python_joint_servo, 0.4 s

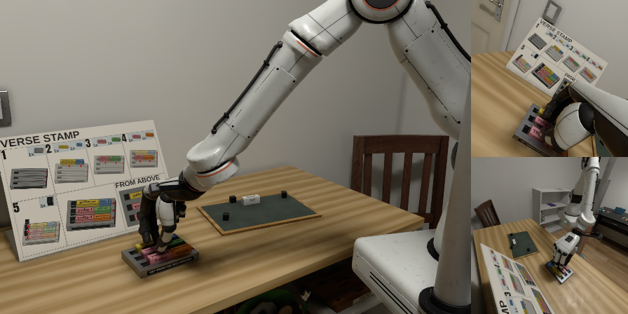R joints -65 32 111 -104 30 125, 411 556 58, 10 14 -98, 92 37 15, 23, tips 21 44 176, 33 89 178, 9 88 178, -14 57 93, -30 55 84. Torso joints 555. Camera -533 620 548, 92 -24 -29, -25 -97 2
arm.servo_j([-1.134, 0.567, 1.944, -1.820, 0.524, 2.178])
arm.gripper.move(0.023)
arm.move_thumb(0.021, 0.044, 0.176)
arm.move_index(0.033, 0.089, 0.178)
arm.move_middle(0.009, 0.088, 0.178)
arm.move_ring(-0.014, 0.057, 0.093)
arm.move_little(-0.030, 0.055, 0.084)
torso.move(0.555)

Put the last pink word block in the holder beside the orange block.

arm.servo_j([-1.135, 0.514, 1.944, -1.711, 0.522, 2.058])
arm.move_thumb(0.021, 0.044, 0.177)
arm.move_index(0.034, 0.089, 0.178)
arm.move_ring(-0.014, 0.057, 0.094)
arm.move_little(-0.029, 0.055, 0.084)
